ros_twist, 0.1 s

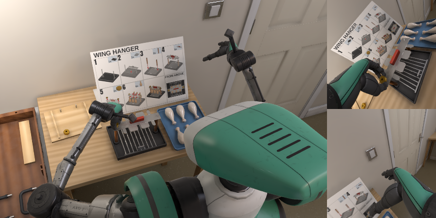R 595 -272 340, 66 40 -64, 51 -86 0, 96, tips 15 -12 123, 21 106 124, 4 106 125, -13 107 122, -28 104 102. L 519 156 134, 0 1 -100, -85 53 1, 16, tips 16 -31 124, 24 -62 125, 7 -63 125, -10 -40 59, -21 -40 54. Base. Camera -262 342 1166, 59 -29 -76, -36 -93 8

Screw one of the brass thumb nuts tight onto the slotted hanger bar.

right_twist: {linear: {x: 0.000, y: 0.000, z: 0.000}, angular: {x: 0.00, y: 0.00, z: 0.00}}
right_gripper: {position: 0.096}
right_thumb: {thumb_x: 0.000, thumb_y: 0.000, thumb_z: 0.000}
right_index: {index_x: 0.000, index_y: 0.000, index_z: 0.000}
right_middle: {middle_x: 0.000, middle_y: 0.000, middle_z: 0.000}
right_ring: {ring_x: 0.000, ring_y: 0.000, ring_z: 0.000}
right_little: {little_x: 0.000, little_y: 0.000, little_z: 0.000}
left_twist: {linear: {x: -0.001, y: -0.008, z: -0.001}, angular: {x: 0.03, y: -0.02, z: -1.95}}
left_gripper: {position: 0.001}
left_thumb: {thumb_x: 0.000, thumb_y: 0.000, thumb_z: 0.000}
left_index: {index_x: 0.000, index_y: 0.000, index_z: 0.000}
left_middle: {middle_x: 0.000, middle_y: 0.000, middle_z: 0.000}
left_ring: {ring_x: 0.001, ring_y: -0.009, ring_z: -0.015}
left_little: {little_x: -0.003, little_y: -0.008, little_z: -0.012}
cmd_vel: {linear: {x: 0.000, y: 0.000}, angular: {z: 0.00}}
